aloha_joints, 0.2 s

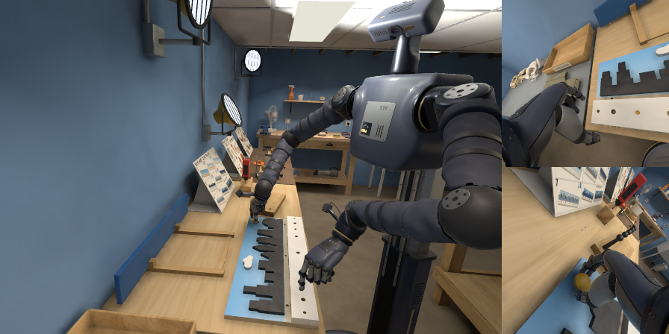R joints 33 51 -79 91 30 -90 149, 378 -399 35, -1 -1 -100, -11 -99 1, 33, tips 15 21 124, 24 68 125, 6 70 125, -10 42 56, -22 42 51. L joints 57 43 -117 124 4 -82 117, 361 159 123, 0 0 -100, -98 -17 0, 52, tips 15 -1 125, 15 -92 126, 6 -44 74, -10 -40 66, -22 -39 60. Torso joints 931. Base. Camera 704 700 614, -25 -93 -27, -97 25 4
[1.002, 0.754, -2.039, 2.161, 0.061, -1.436, 2.035, 0.54, 0.015, -0.001, 0.125, 0.015, -0.092, 0.126, 0.006, -0.044, 0.074, -0.010, -0.040, 0.066, -0.022, -0.039, 0.060, 0.570, 0.893, -1.378, 1.581, 0.527, -1.565, 2.609, 0.34, 0.015, 0.021, 0.124, 0.024, 0.068, 0.125, 0.006, 0.070, 0.125, -0.010, 0.042, 0.056, -0.022, 0.042, 0.051, 0.931, 0.000, 0.000, 0.000]

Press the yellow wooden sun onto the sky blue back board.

[1.002, 0.754, -2.039, 2.161, 0.062, -1.436, 2.035, 0.53, 0.015, -0.001, 0.125, 0.015, -0.093, 0.126, 0.006, -0.044, 0.074, -0.010, -0.041, 0.065, -0.021, -0.039, 0.060, 0.568, 0.888, -1.378, 1.572, 0.525, -1.560, 2.607, 0.19, 0.015, 0.034, 0.122, 0.023, 0.062, 0.124, 0.007, 0.064, 0.124, -0.010, 0.043, 0.056, -0.021, 0.041, 0.051, 0.931, 0.000, 0.000, 0.000]
